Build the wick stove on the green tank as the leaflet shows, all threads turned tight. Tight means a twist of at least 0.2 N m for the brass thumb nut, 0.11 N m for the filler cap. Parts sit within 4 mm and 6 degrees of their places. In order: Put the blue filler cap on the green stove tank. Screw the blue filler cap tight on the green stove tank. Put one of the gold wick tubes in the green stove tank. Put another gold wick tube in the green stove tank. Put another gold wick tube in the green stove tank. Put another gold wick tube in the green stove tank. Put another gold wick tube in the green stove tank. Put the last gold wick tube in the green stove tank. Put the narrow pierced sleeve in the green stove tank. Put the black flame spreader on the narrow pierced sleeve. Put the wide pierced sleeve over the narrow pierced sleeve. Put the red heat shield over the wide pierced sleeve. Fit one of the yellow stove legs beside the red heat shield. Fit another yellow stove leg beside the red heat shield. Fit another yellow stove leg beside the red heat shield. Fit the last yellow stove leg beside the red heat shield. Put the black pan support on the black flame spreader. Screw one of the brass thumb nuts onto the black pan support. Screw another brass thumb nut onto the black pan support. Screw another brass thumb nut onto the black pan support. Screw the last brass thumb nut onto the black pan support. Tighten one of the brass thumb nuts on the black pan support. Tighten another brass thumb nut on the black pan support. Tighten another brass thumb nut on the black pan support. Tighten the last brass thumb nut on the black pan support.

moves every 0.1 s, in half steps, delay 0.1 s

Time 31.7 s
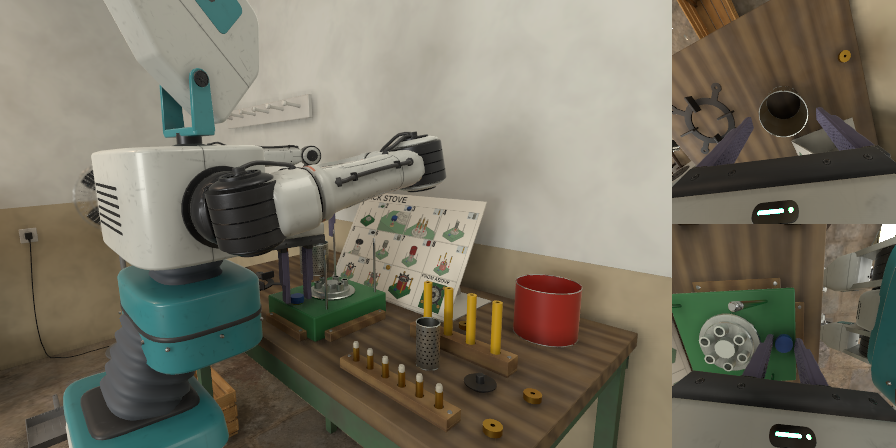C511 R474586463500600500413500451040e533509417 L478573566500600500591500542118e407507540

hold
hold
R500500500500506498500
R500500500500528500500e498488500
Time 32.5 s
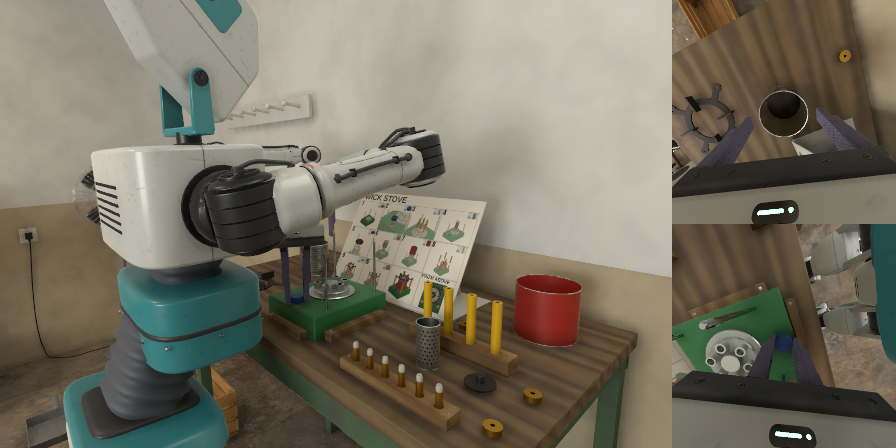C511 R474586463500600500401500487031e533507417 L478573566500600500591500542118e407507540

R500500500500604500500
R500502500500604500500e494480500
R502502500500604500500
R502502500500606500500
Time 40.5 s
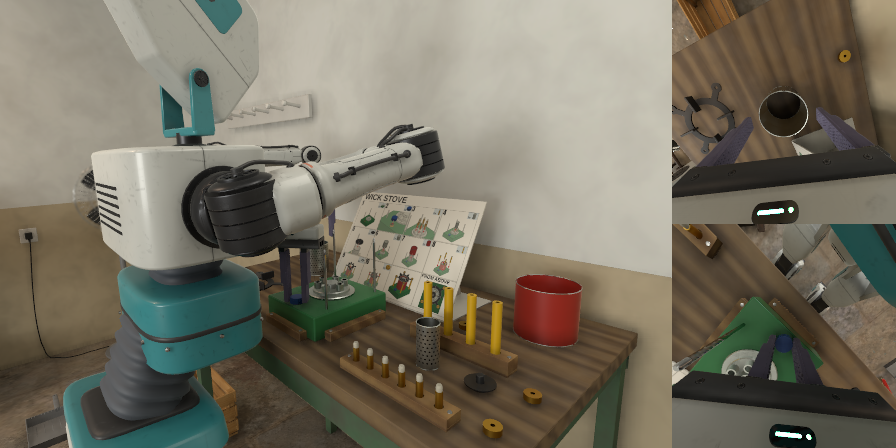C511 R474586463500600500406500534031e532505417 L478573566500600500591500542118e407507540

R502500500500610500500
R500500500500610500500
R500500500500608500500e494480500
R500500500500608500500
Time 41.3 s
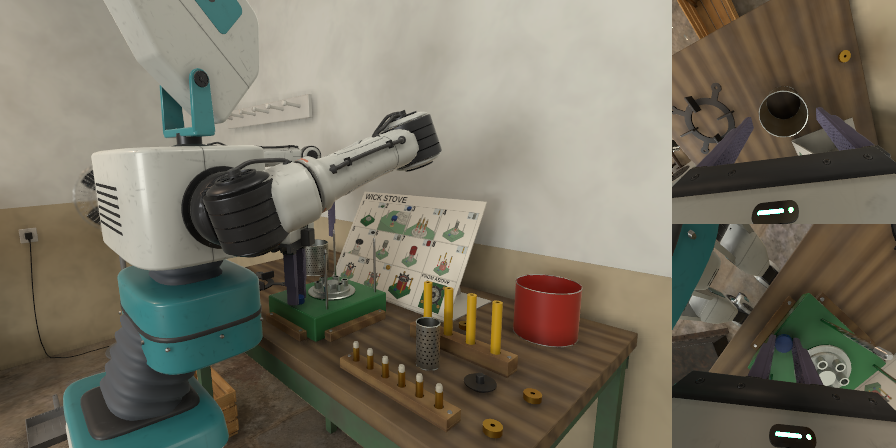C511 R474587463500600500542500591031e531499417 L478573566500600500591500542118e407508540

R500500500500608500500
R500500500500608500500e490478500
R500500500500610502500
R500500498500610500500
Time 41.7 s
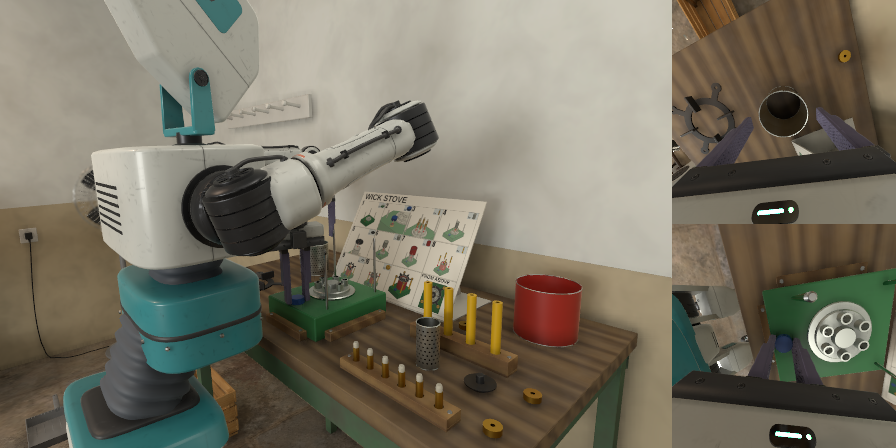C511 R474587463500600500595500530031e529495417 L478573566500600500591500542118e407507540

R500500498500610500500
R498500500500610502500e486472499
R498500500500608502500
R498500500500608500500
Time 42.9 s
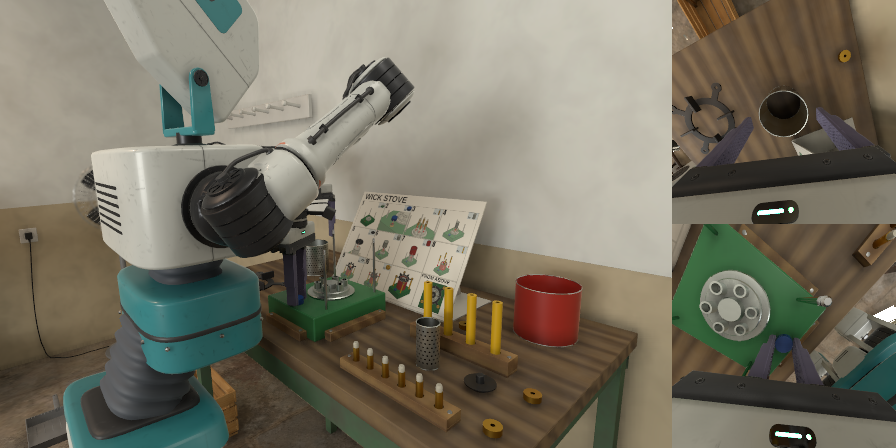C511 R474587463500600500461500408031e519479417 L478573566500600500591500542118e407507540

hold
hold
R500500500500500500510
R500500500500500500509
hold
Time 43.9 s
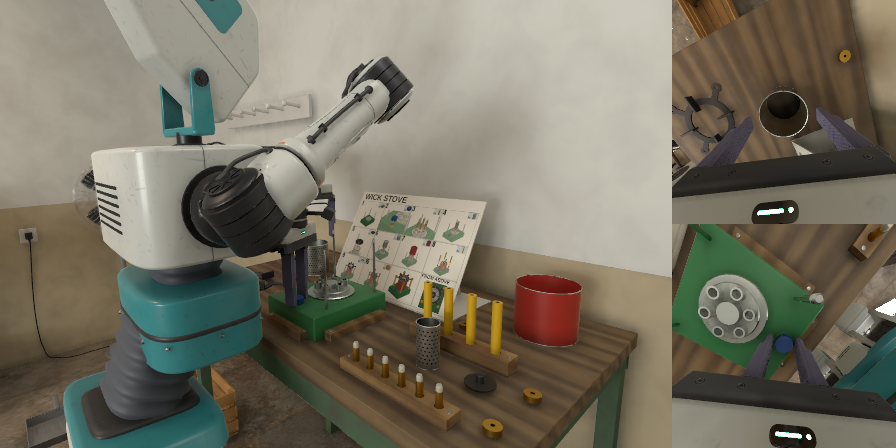C511 R474587463500600500458500409040e518479417 L478573566500600500591500542118e407507540

R500500500500436500500
R502500500502416500500
R500500502502404500500
R500500500500400500500
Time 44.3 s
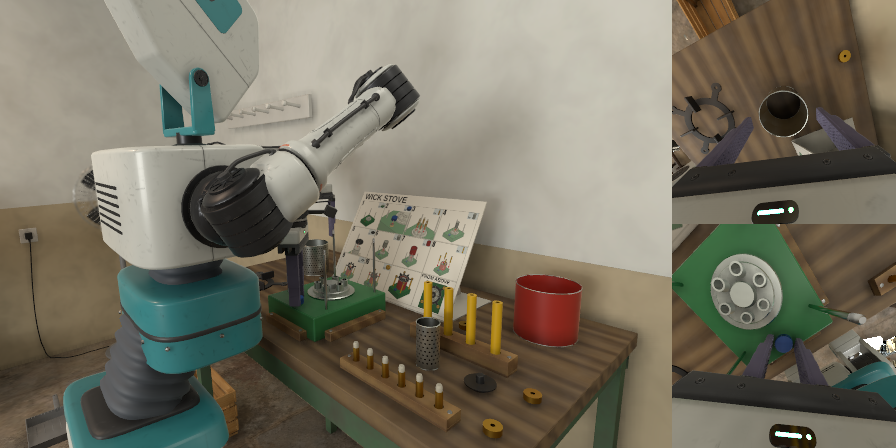C511 R474587463500600500502500400040e522483417 L478573566500600500591500542118e407507540

R500500500500400500500e512520501
R500500500500402500500
R500500500500400500500
R500500500500400500500
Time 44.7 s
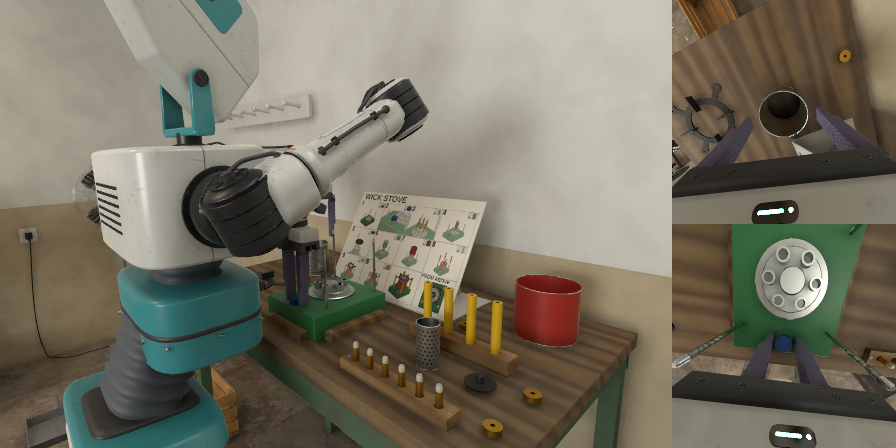C511 R474587463500600500570500429040e525488417 L478573566500600500591500542118e407507540

R500500500500400500500
R500500500500400500500
R500500500500410500500
R500500500502426500500
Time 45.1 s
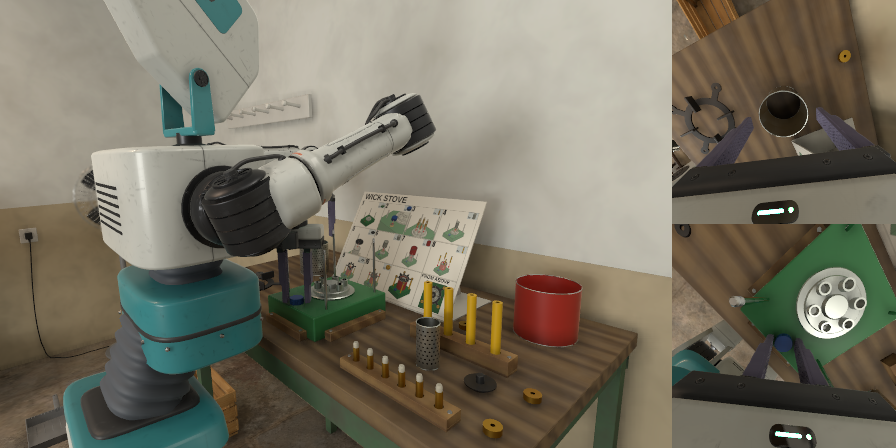C511 R474587463500600500600500497040e528494417 L478573566500600500591500542118e407507540

R500500500500450500500
R500500500500478500500
hold
hold
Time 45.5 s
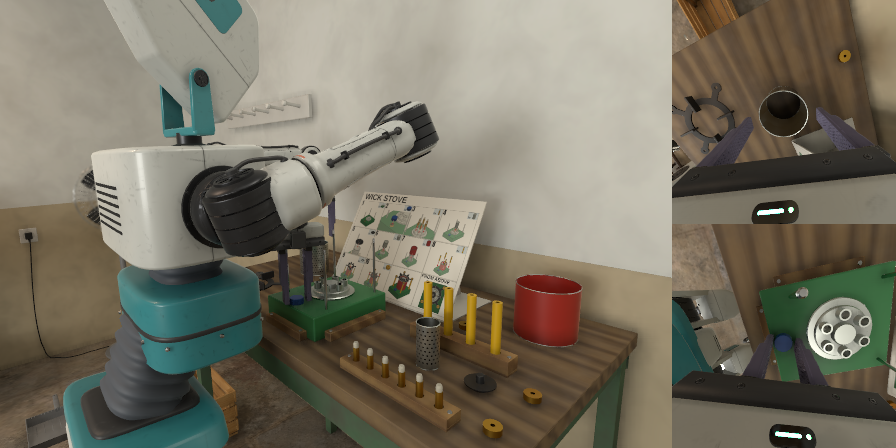C511 R474587463500600500594500535040e529496417 L478573566500600500591500542118e407507540

R500500500500502500460
hold
hold
hold
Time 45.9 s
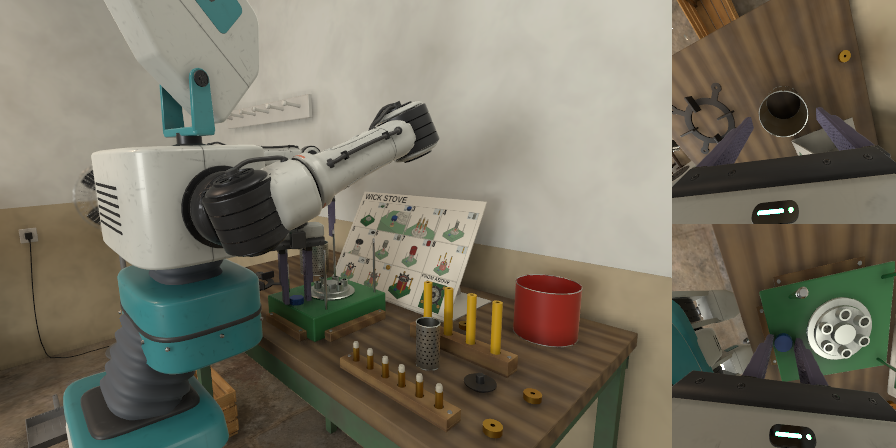C511 R474587463500600500594500535033e529496417 L478573566500600500591500542118e407507540

hold
hold
R500500500500504500500
R500500500500526500500e494488500
R500502500500552500500
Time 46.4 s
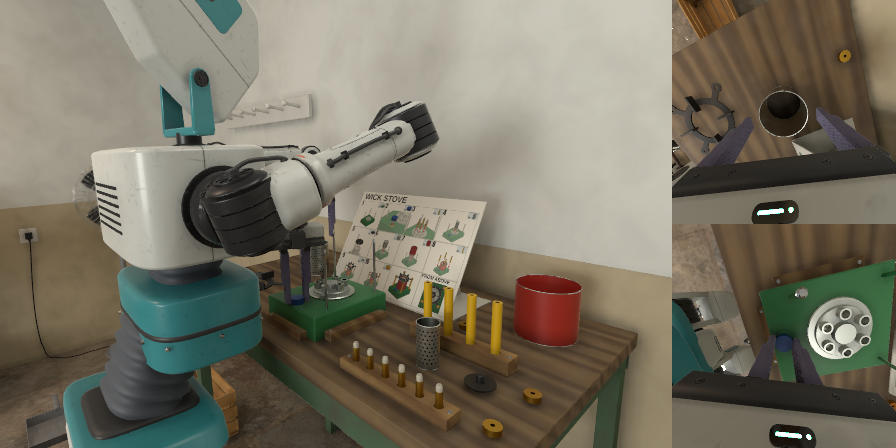C511 R474587463500600500595500531031e529496417 L478573566500600500591500542118e407507540

R500500500500576500500
R500500500500594500500
R500500500500602500500
R500500500500602500500
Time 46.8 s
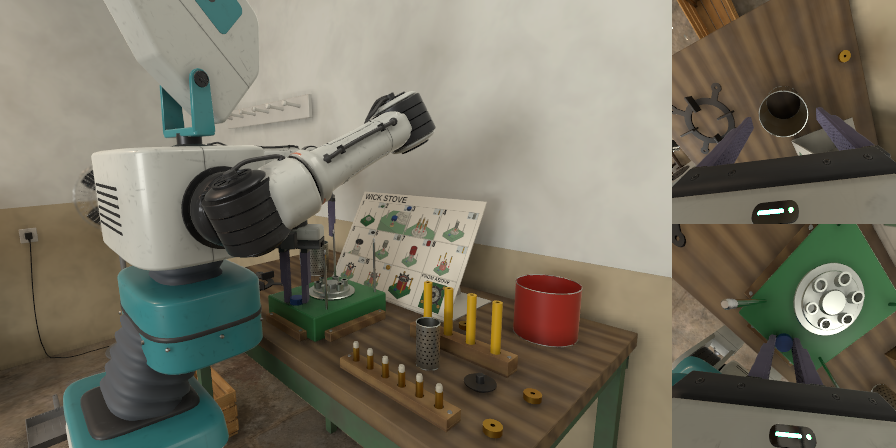C511 R474587463500600500596500470031e528492417 L478573566500600500591500542118e407508540

R500500500500602500500e484472501
R502500500500602500500
R502500500500604500500
R502500500500602500500
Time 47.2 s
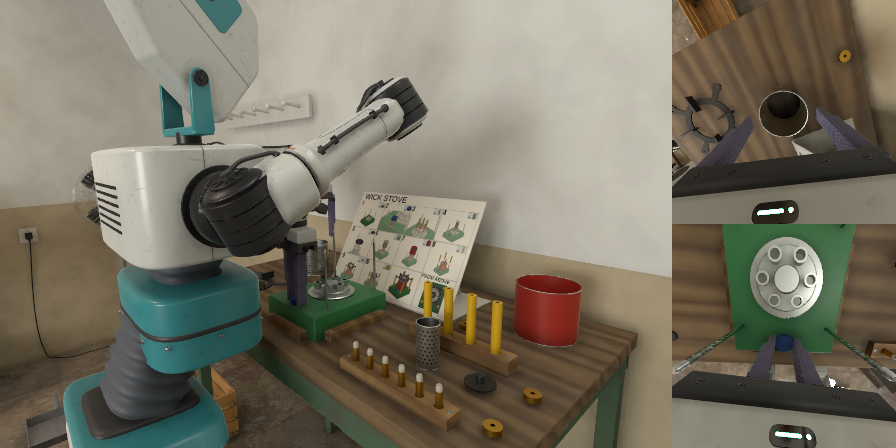C511 R474587463500600500548500412031e524487417 L478573566500600500591500542118e407507540

R502500498498588500500
R504500498500568500500
R502500498500540500500
hold
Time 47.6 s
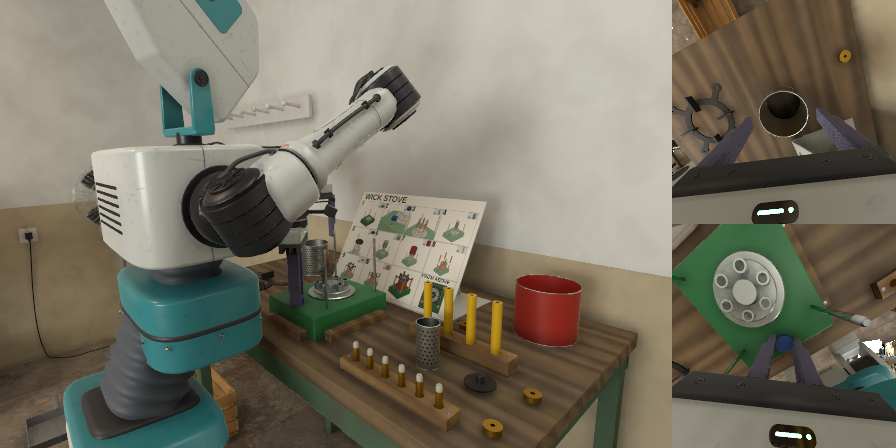C511 R474587463500600501493501400032e521482417 L478573566500600500591500542118e407507540

hold
R500500498498502500510
R500500498498502500509
hold
hold
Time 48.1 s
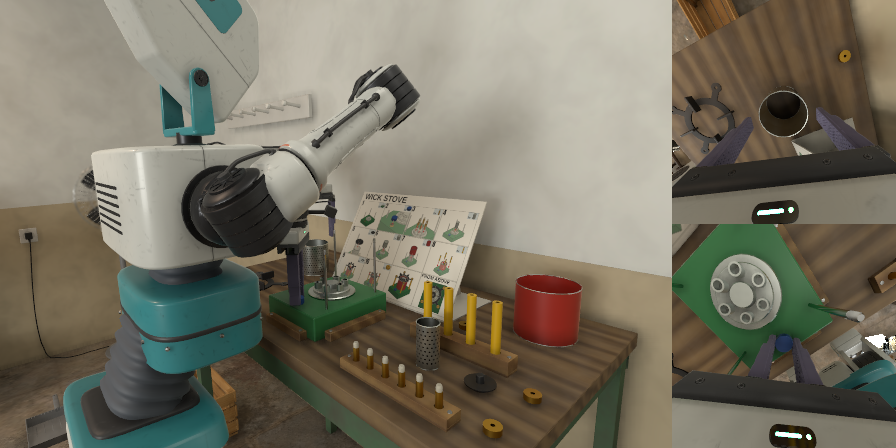C511 R474587463500600500490500400032e521482417 L478573566500600500591500542118e407507540

R500500500500502500500
hold
R500498500
R500480500
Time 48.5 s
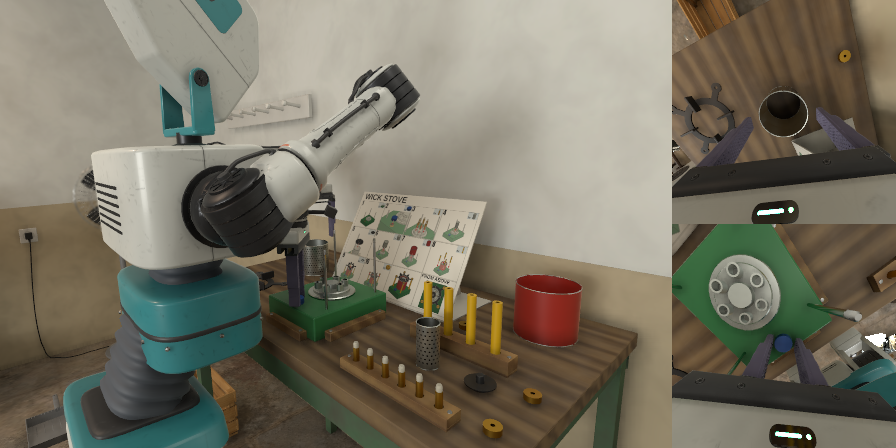C511 R474587463500600500489500401040e521482417 L478573566500600500591500542118e407507540

R500456500
R502430498500498500500
R506412492500496502500
R517412475500488504500
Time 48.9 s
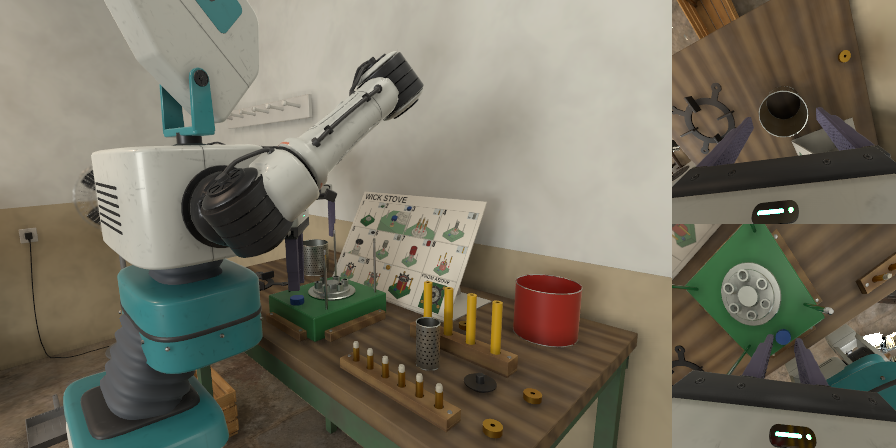C511 R474575462500600500490500400040e522478413 L478573566500600500591500542118e407507540

R528422457500478506500
R539448442500472506500
R545474432498468508500
R547494428496466510500
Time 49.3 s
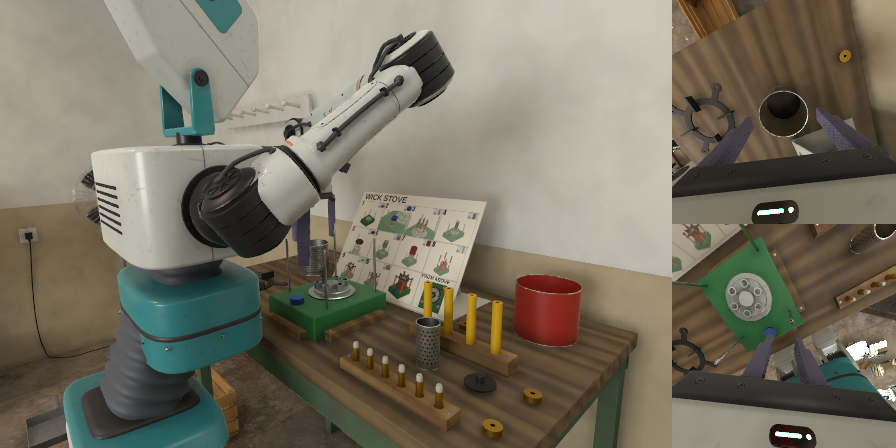C511 R481561452495600501507501400040e529475397 L478573566500600500591500542118e407507540

R547504428498464508500
R547508428498464508500
R547510428496466508500e528538419
R549512428494466508500e520538421
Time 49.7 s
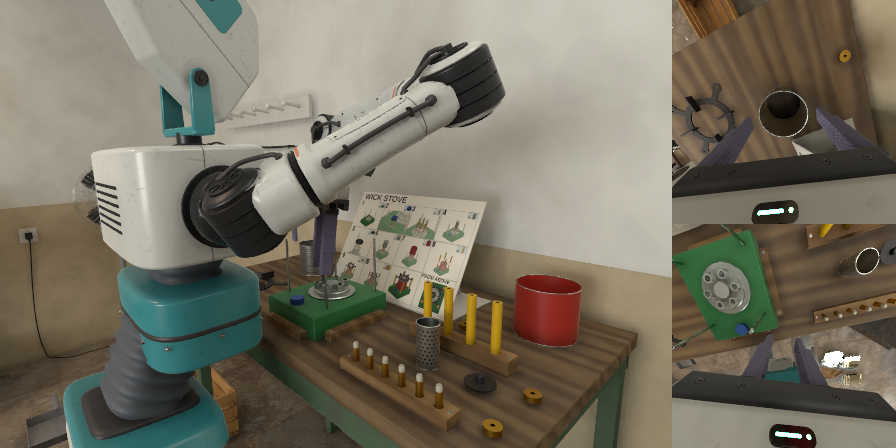C511 R492561436489599497534501406040e539484378 L478573566500600500591500542118e407507540

R547516428494464506500e518542423
R547532428494466506500e513548431
R545552434494468506500e511550438
R532570451496476504500e508546460
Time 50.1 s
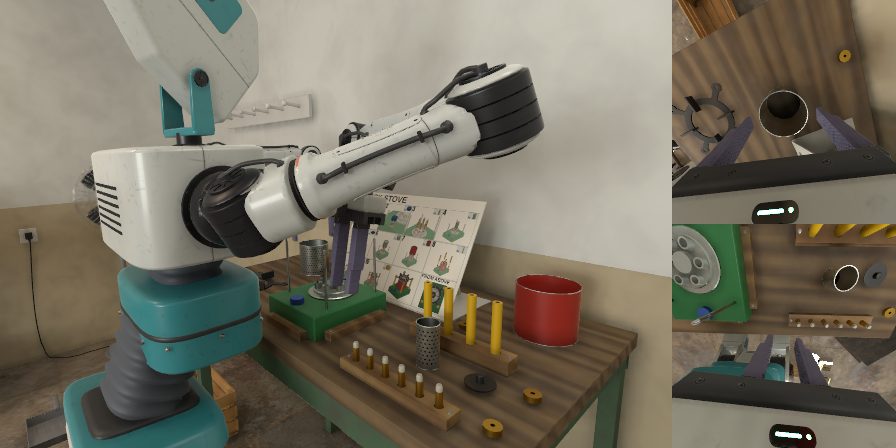C511 R502567420485598490557500418040e543494360 L478573566500600500591500542118e407507540

R519578469498486502500
R509566484498492500500
R504546496
R502522500
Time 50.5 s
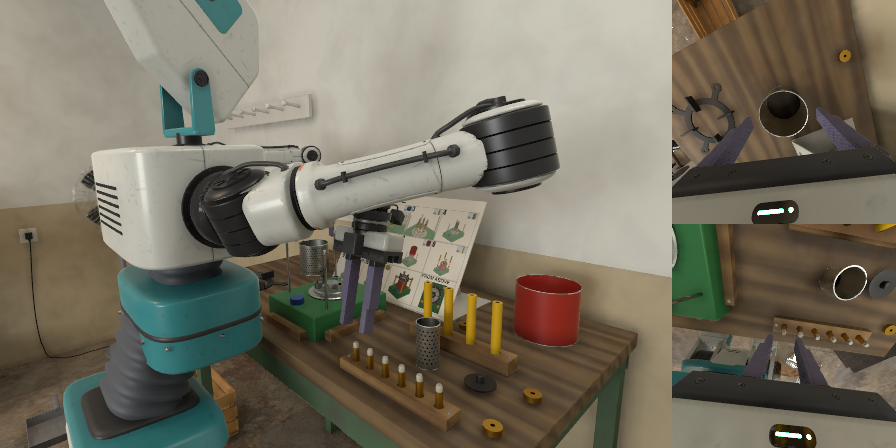C511 R506582414484598486565500424040e545503354 L478573566500600500591500542118e407507540

R500506500
hold
hold
R500498502500500500483
hold
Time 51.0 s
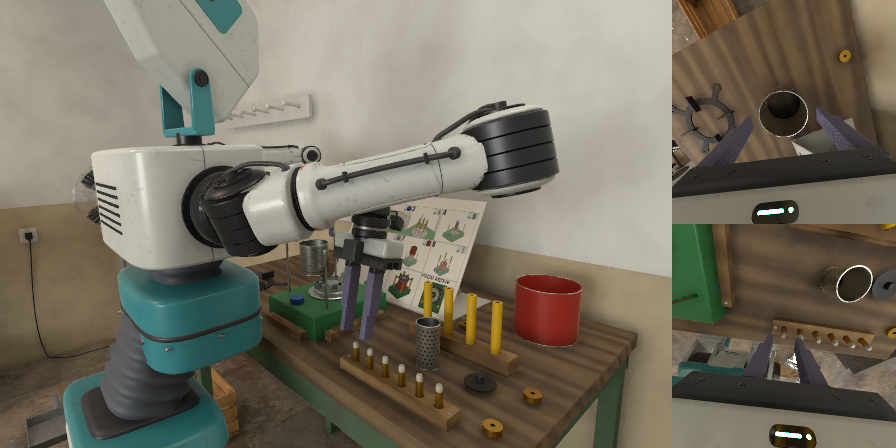C511 R506584414484598487565500424040e545504355 L478573566500600500591500542118e407507540

R502500500
hold
hold
hold
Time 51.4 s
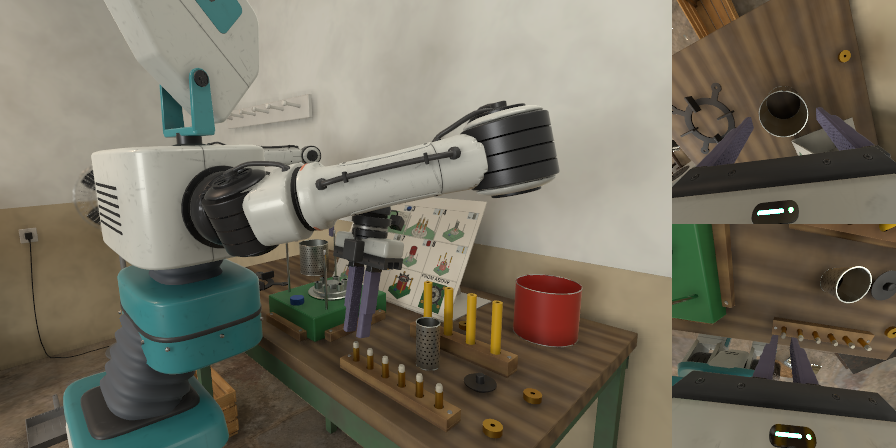C511 R506584414484598487565500424023e545504355 L478573566500600500591500542118e407507540

R498504500
R498522502
R498540504
R500546502
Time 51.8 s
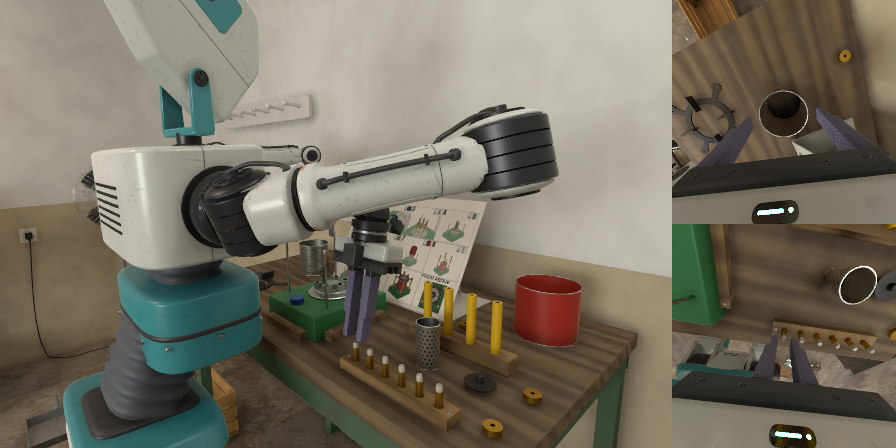C511 R505587414484598486565500424023e545505355 L478573566500600500591500542118e407507540

R500540500
R500524500
hold
hold
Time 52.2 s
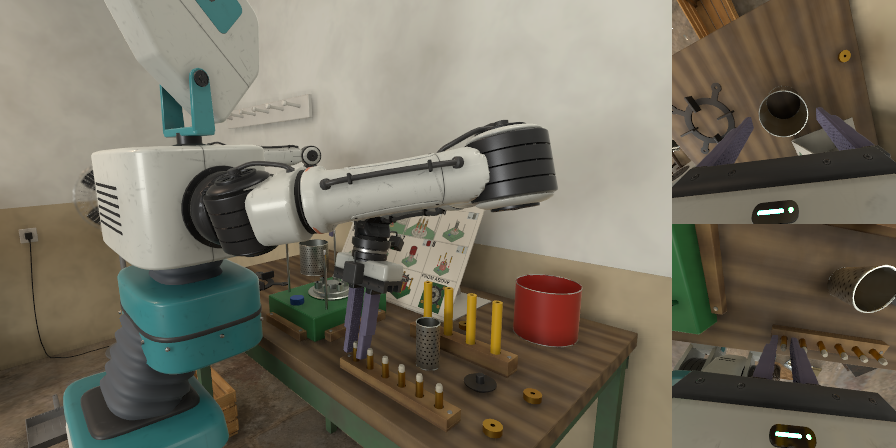C511 R506594414484598486565500424023e546509357 L478573566500600500591500542118e407507540

hold
R500500500500500500477
hold
hold
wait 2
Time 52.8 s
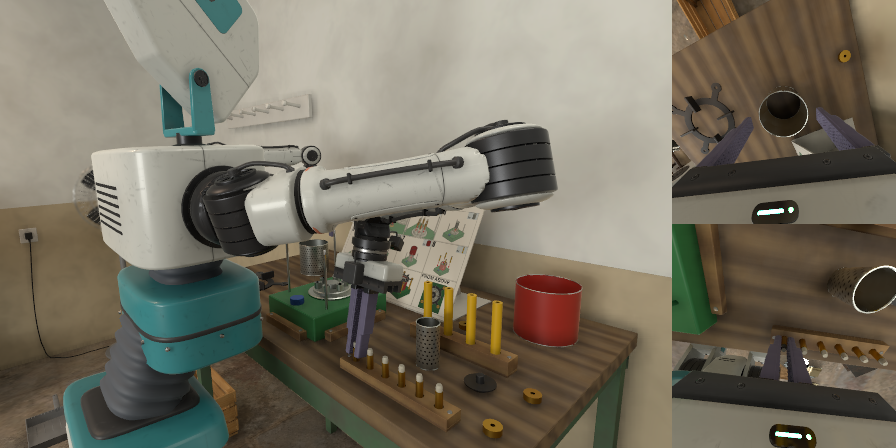C511 R506594414484598486565500424011e546509357 L478573566500600500591500542118e407507540

hold
R500488500
R500466500
R503448514e496470504
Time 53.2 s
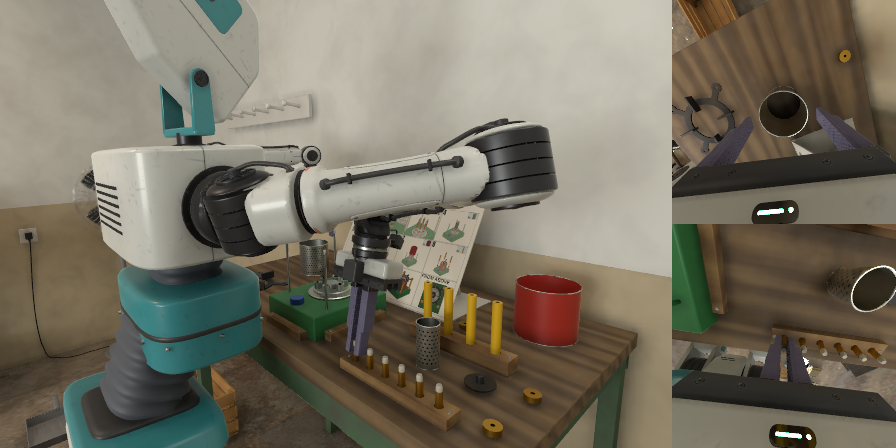C511 R506592414484598486565500424011e546508357 L478573566500600500591500542118e407507540

R508438540
R513442569
R516454589
R517462597
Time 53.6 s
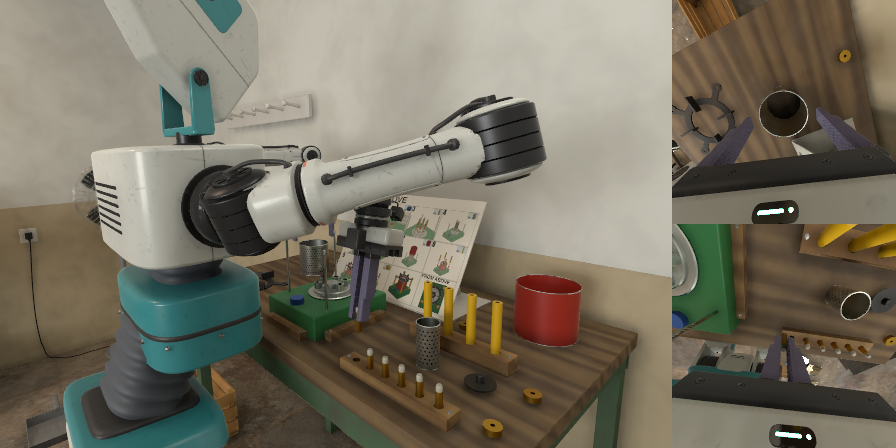C511 R508579425484598486565500424011e546502363 L478573566500600500591500542118e407507540

R517464601
R509468601
R495472602e478480589
R479478601
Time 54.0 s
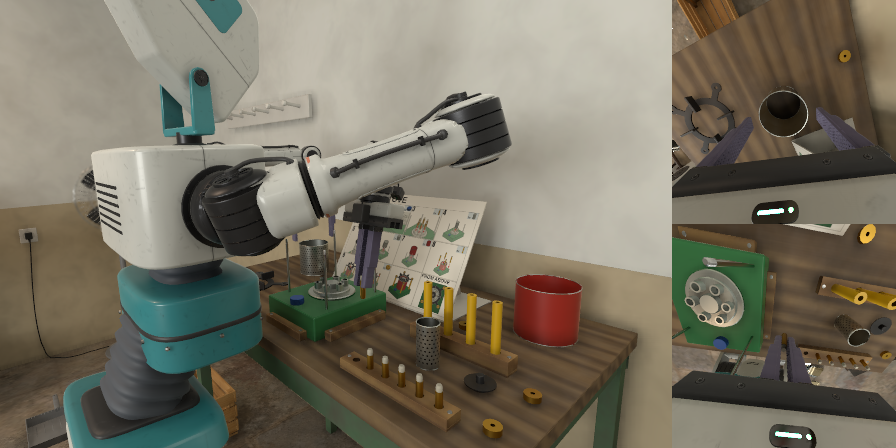C511 R511572447484598486565500424011e545498383 L478573566500600500591500542118e407507540

R461486598
R446494592
R436498587
R434502581
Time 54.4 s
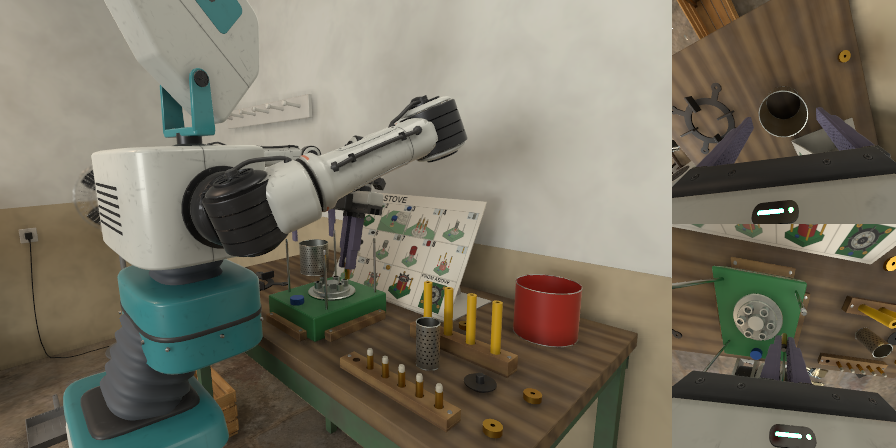C511 R501569469484598486565499424011e537496405 L478573566500600500591500542118e407507540

R436502577
R449506564
R468518539
R487520517
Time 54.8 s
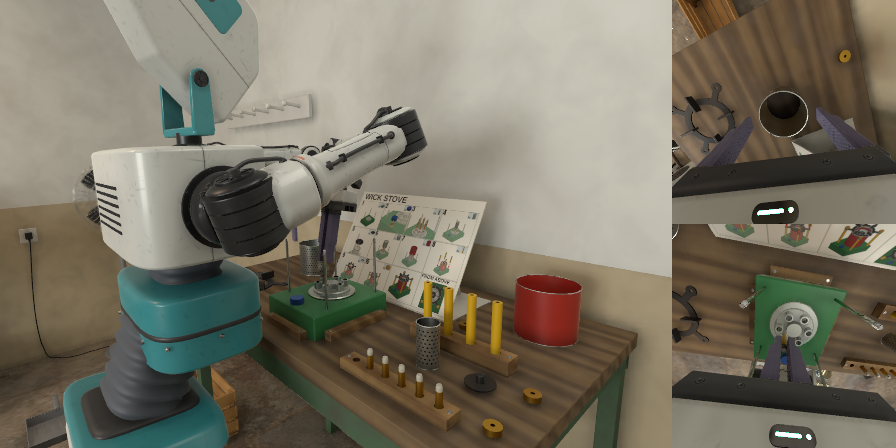C511 R489570484484598486565499424011e526497422 L478573566500600500591500542118e407507540

R498510506
R500502502
hold
hold
R502502500
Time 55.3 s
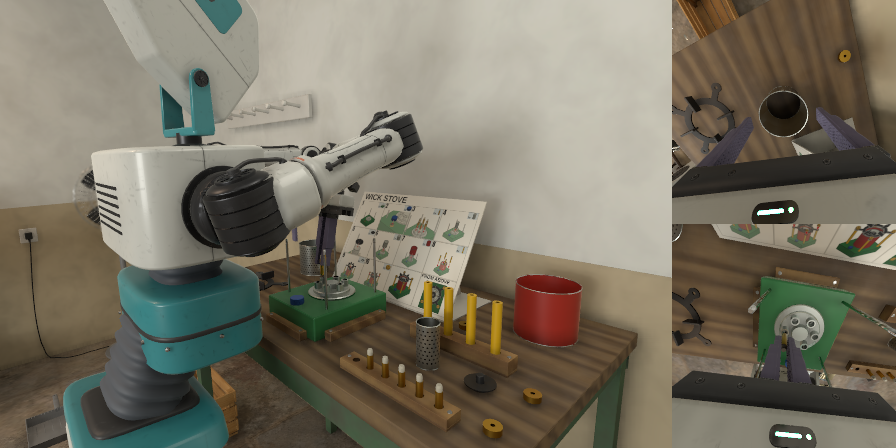C511 R488572485484598486565500424011e524499424 L478573566500600500591500542118e407507540

R502506500
R500512500
R500518500
R500518500
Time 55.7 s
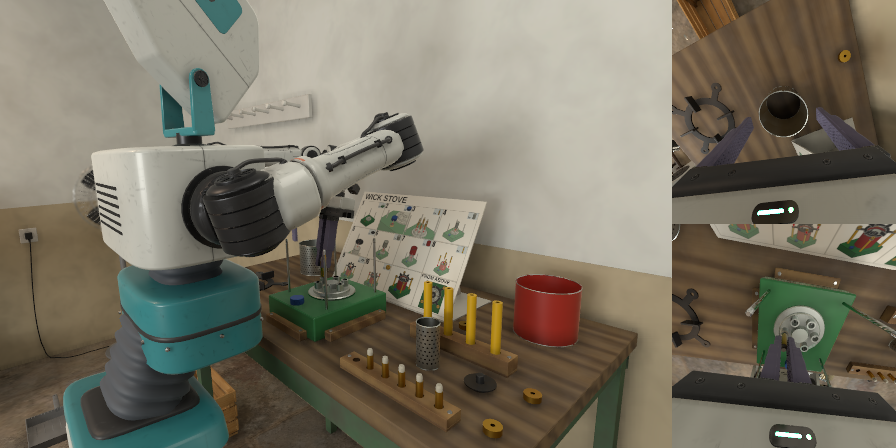C511 R488574485484598486565500424011e525500424 L478573566500600500591500542118e407507540

R500516500
R500516500
R500516500
hold
